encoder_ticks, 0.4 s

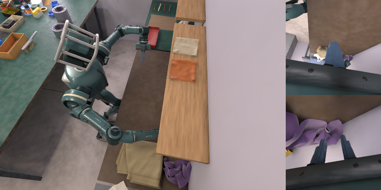R joints 88 31 -106 55 52 -53 -105, 732 -361 851, 63 -38 -68, 51 86 0, 32. L joints 71 76 -46 113 122 -91 -42, 376 263 1030, 5 -57 -82, 100 9 0, 0. Torso joints 307. Base. Camera 524 -611 1929, -9 52 -85, 99 17 0
3050,2406,837,2669,2634,1448,857,32,2861,2916,1529,3336,3434,1017,1566,0,307,0,0,2048

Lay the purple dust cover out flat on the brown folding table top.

3009,2347,854,2515,2679,1489,787,32,2861,2916,1529,3336,3435,1016,1566,0,307,0,0,2048
